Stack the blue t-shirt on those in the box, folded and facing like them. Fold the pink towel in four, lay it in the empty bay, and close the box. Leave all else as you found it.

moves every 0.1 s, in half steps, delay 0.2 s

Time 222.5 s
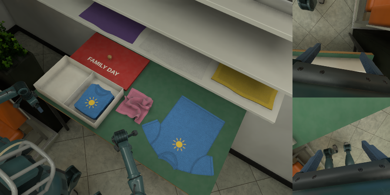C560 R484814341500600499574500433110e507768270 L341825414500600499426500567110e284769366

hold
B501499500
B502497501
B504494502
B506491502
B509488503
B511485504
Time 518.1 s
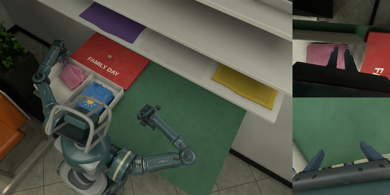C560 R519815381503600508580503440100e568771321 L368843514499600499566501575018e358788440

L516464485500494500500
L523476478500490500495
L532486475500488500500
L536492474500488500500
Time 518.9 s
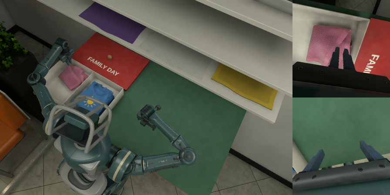C560 R519815381503600508580503440100e568771321 L379832506499600500557501582008e352785437

L539500474500494500500
L539502474500496500500
L539504477
L540508478499498499492
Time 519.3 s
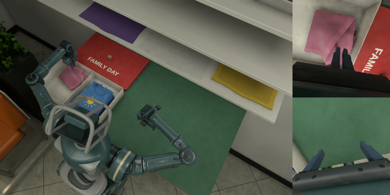C560 R519815381503600508580503440100e568771321 L387832500499600500553501585008e350784436

L540510478
L536510479
L533510482
L526510486
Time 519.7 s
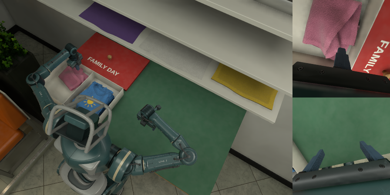C560 R519815381503600508580503440100e568771321 L395834495499600499552501586000e351785436

L519508490
L510504496
hold
hold
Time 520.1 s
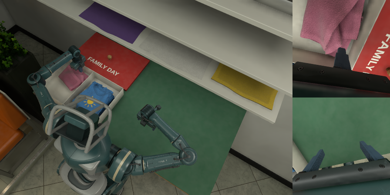C560 R519815381503600508580503440100e568771321 L400836493499600499552501586000e351786437

hold
L499506499
L499512499
L497520497
L496524496
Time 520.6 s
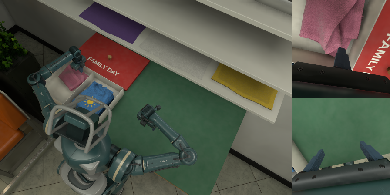C560 R519815381503600508580503440100e568771321 L400837492499600499552501586000e352786437

L496526496
L496526496
L496528496
L496526493
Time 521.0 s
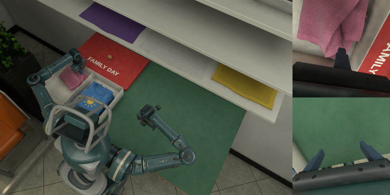C560 R519815381503600508580503440100e568771321 L400842492499600499552501586000e351787436

L495520489
L493514481
L495508477
L496504473
